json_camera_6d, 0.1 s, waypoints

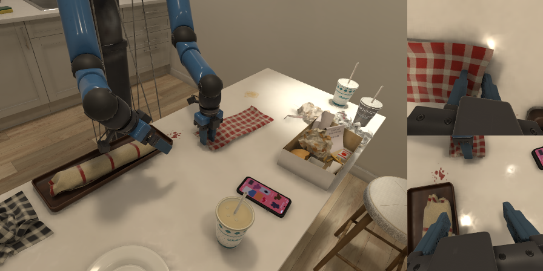R -143 16 781, 40 39 83, 72 42 -55, 94. L 14 14 986, -4 78 63, -82 34 -47, 27. Base. Camera 1560, 9 -77 -63
{"right": {"position": [-0.143, 0.016, 0.781], "rotation": [0.561, -0.820, 0.113, 0.723, 0.419, -0.549], "gripper": 0.094}, "left": {"position": [0.014, 0.014, 0.986], "rotation": [0.578, 0.530, -0.621, -0.815, 0.339, -0.469], "gripper": 0.027}, "base": [0.000, 0.000, 0.000]}

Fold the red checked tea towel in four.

{"right": {"position": [-0.142, 0.016, 0.780], "rotation": [0.561, -0.820, 0.113, 0.723, 0.420, -0.549], "gripper": 0.094}, "left": {"position": [0.020, 0.015, 0.992], "rotation": [0.577, 0.537, -0.616, -0.816, 0.343, -0.465], "gripper": 0.022}, "base": [0.000, 0.001, 0.001]}
